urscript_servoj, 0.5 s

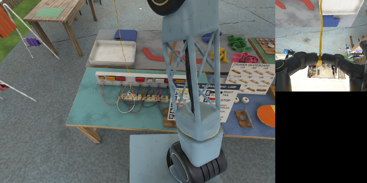R joints -21 30 11 67 -41 53 -34, 910 308 1618, 68 -13 -72, 19 98 0, 4, tips 0 -17 158, 30 95 176, 0 10 161, -30 108 170. Torso joints 774. Base. Head -2 57. Camera 11 202 1912, 55 -2 -84, -3 -100 0
servoj([-0.3637, 0.5171, 0.1908, 1.1752, -0.7098, 0.9320, -0.5985])
rq_move(248)
set_thumb([0.000, -0.017, 0.158])
set_index([0.030, 0.095, 0.176])
set_middle([0.000, 0.010, 0.161])
set_ring([-0.030, 0.108, 0.170])
set_torso([0.774])
set_base([0.000, 0.000, 0.0000])
set_head([-0.0274, 0.9880])

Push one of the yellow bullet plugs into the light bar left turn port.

servoj([-0.3524, 0.5294, 0.2471, 0.9949, -0.6510, 1.0180, -0.7743])
rq_move(254)
set_thumb([0.000, -0.009, 0.153])
set_middle([0.000, -0.004, 0.153])
set_ring([-0.030, 0.108, 0.171])
set_head([-0.0289, 0.9874])
